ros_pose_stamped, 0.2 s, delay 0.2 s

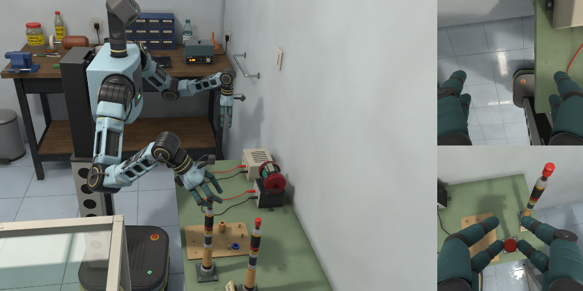R 412 -545 1074, 64 -4 -77, -6 -100 0, 28, tips 19 -22 131, 19 22 131, -19 17 129, -19 -16 129. L 497 254 930, 0 0 -100, 0 -100 0, 112, tips 19 66 131, 19 -66 131, -19 -66 131, -19 66 131. Base. Camera 356 -1455 1810, 6 85 -52, 100 -4 5
right_pose: {position: {x: 0.4123, y: -0.5447, z: 1.0738}, orientation: {x: 0.940, y: -0.027, z: 0.341, w: 0.010}}
right_gripper: {position: 0.0279}
right_thumb: {thumb_x: 0.0186, thumb_y: -0.0221, thumb_z: 0.1311}
right_index: {index_x: 0.0186, index_y: 0.0220, index_z: 0.1313}
right_middle: {middle_x: -0.0186, middle_y: 0.0171, middle_z: 0.1294}
right_ring: {ring_x: -0.0186, ring_y: -0.0164, ring_z: 0.1289}
left_pose: {position: {x: 0.4968, y: 0.2539, z: 0.9302}, orientation: {x: -1.000, y: 0.000, z: 0.001, w: 0.000}}
left_gripper: {position: 0.1117}
left_thumb: {thumb_x: 0.0186, thumb_y: 0.0661, thumb_z: 0.1310}
left_index: {index_x: 0.0186, index_y: -0.0661, index_z: 0.1310}
left_middle: {middle_x: -0.0186, middle_y: -0.0661, middle_z: 0.1310}
left_ring: {ring_x: -0.0186, ring_y: 0.0661, ring_z: 0.1310}
base: {forward: 0.0000, left: 0.0000, turn_left: 0.000}

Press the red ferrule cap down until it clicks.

right_pose: {position: {x: 0.4123, y: -0.5448, z: 1.0837}, orientation: {x: 0.940, y: -0.027, z: 0.341, w: 0.010}}
right_gripper: {position: 0.0286}
right_thumb: {thumb_x: 0.0186, thumb_y: -0.0225, thumb_z: 0.1310}
right_index: {index_x: 0.0186, index_y: 0.0224, index_z: 0.1312}
right_middle: {middle_x: -0.0186, middle_y: 0.0210, middle_z: 0.1306}
right_ring: {ring_x: -0.0186, ring_y: -0.0216, ring_z: 0.1308}
left_pose: {position: {x: 0.4967, y: 0.2540, z: 0.9302}, orientation: {x: -1.000, y: 0.000, z: 0.001, w: 0.000}}
base: {forward: 0.0000, left: -0.0001, turn_left: 0.000}
